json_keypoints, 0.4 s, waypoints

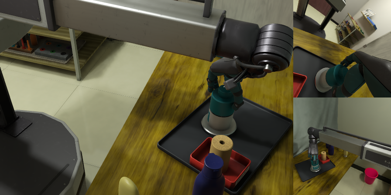R 749 195 109, 7 13 -99, -87 49 0, 67, tips 15 7 122, 24 88 123, 6 88 123, -8 31 78, -18 32 70. Base. Camera 908 -462 651, -38 66 -65, 87 50 0
{"arm": {"points": [739.7, 179.0, 227.9, 786.3, 173.4, 109.3, 711.0, 216.0, 109.2], "thumb": [15.4, 6.7, 121.7], "index": [23.7, 88.1, 122.8], "middle": [6.0, 88.3, 122.8], "ring": [-8.4, 31.2, 77.9], "little": [-18.4, 32.5, 70.0]}, "base": [0.0, 0.0, 0.000]}

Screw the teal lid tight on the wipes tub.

{"arm": {"points": [741.4, 180.0, 228.9, 785.7, 177.1, 110.1, 712.2, 213.5, 110.1], "thumb": [15.4, 9.7, 121.7], "index": [23.7, 83.1, 122.8], "middle": [6.0, 84.3, 122.8], "ring": [-8.4, 31.1, 77.5], "little": [-17.9, 32.9, 70.0]}, "base": [-0.2, 0.0, 0.000]}
